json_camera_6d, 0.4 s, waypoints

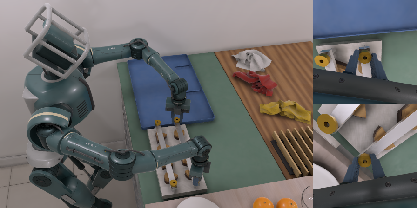R 162 305 1370, 0 73 68, 30 -65 70, 27. L 98 75 1618, -1 73 68, 99 10 -9, 27. Base. Camera 1239, 0 -73 -68
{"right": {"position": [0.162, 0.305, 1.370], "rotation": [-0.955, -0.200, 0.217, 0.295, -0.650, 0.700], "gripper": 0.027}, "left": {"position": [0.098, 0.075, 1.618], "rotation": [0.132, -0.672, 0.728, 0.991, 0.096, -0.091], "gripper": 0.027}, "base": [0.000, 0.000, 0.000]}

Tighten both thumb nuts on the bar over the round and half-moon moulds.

{"right": {"position": [0.162, 0.305, 1.370], "rotation": [-0.362, -0.638, 0.679, 0.932, -0.248, 0.264], "gripper": 0.016}, "left": {"position": [0.099, 0.075, 1.617], "rotation": [0.863, -0.337, 0.376, 0.505, 0.590, -0.630], "gripper": 0.016}, "base": [0.000, 0.000, 0.000]}
